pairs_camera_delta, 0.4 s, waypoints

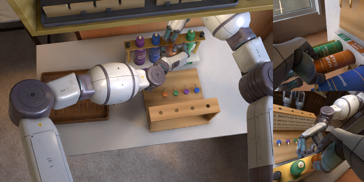R 163 -236 1111, 0 34 94, -60 75 -27, 26, tips 21 33 153, 30 78 155, 6 81 155. L 161 -204 1166, -6 -75 66, -100 6 -2, 35, tips 22 -21 153, 21 -97 155, 9 -54 92. Base. Camera 1195, 0 -34 -94

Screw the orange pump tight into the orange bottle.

R: position x=+0 y=-1 z=+0 grip=-19 thumb thumb_x=+4 thumb_y=+38 thumb_z=-14 index index_x=+0 index_y=-24 index_z=-10 middle middle_x=+0 middle_y=-13 middle_z=-5 | L: position x=-2 y=-7 z=+2 grip=+1 thumb thumb_x=+0 thumb_y=+2 thumb_z=+0 index index_x=-1 index_y=+0 index_z=-1 middle middle_x=+0 middle_y=+0 middle_z=+0 | base forward=+0 left=+0 turn_left=+0.0
